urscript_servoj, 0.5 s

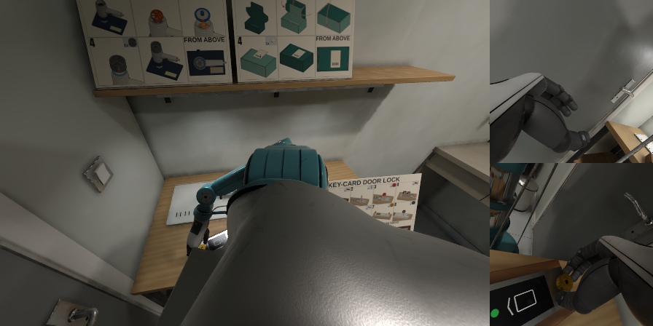R joints -7 63 -28 106 87 -45 -69, 267 -298 911, 1 -1 -100, 24 97 -1, 26, tips 14 26 124, 24 67 125, 6 66 125. L joints -41 -5 43 87 115 -83 -42, 117 267 950, 34 -92 -18, -94 -35 -1, 38, tips 15 -20 124, 21 -74 125, 4 -74 125. Torso joints 490. Base. Head -76 40. Camera 44 -82 1556, 19 -74 -65, -97 -25 0
servoj([-0.1307, 1.1001, -0.4967, 1.8474, 1.5253, -0.7815, -1.1998]) # right
rq_move(186) # right
set_thumb([0.014, 0.026, 0.124]) # right
set_index([0.024, 0.067, 0.125]) # right
set_middle([0.006, 0.066, 0.125]) # right
servoj([-0.7076, -0.0933, 0.7418, 1.5107, 2.0025, -1.4549, -0.7284]) # left
rq_move(153) # left
set_thumb([0.015, -0.020, 0.124]) # left
set_index([0.021, -0.074, 0.125]) # left
set_middle([0.004, -0.074, 0.125]) # left
set_torso([0.490])
set_base([0.000, 0.000, 0.0000])
set_head([-1.3208, 0.7066])

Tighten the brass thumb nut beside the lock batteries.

servoj([0.3611, 0.8826, -0.7958, 1.6040, 1.4801, -1.5567, -2.0219]) # right
rq_move(180) # right
set_thumb([0.015, 0.025, 0.125]) # right
set_index([0.024, 0.069, 0.126]) # right
set_middle([0.006, 0.069, 0.126]) # right
servoj([-0.7088, -0.0940, 0.7423, 1.5124, 2.0030, -1.4547, -0.7277]) # left
rq_move(152) # left
set_thumb([0.015, -0.019, 0.124]) # left
set_base([0.000, 0.000, -0.0002])
